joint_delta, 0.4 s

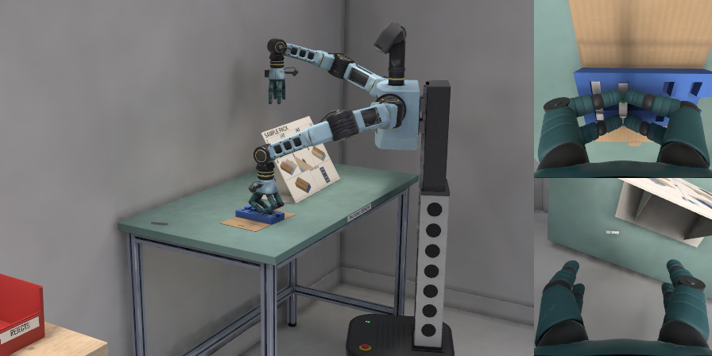R joints 115 34 -95 65 -75 107 122, 554 -232 1200, 0 0 -100, 0 100 0, 112, tips 19 -66 131, 19 66 131, -19 66 131, -19 -66 131. L joints 93 63 -117 84 -86 66 -7, 494 398 880, 0 0 -100, 89 -45 0, 1, tips 19 9 109, 19 -9 108, -19 -9 108, -19 9 109. Torso joints 738. Base. Camera 40 2936 1684, 17 -95 -25, -98 -17 -1

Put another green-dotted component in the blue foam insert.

Rt500500500r500500500 L500500500500500500500523t500512500i500488500m500487500r500511500 B500500500
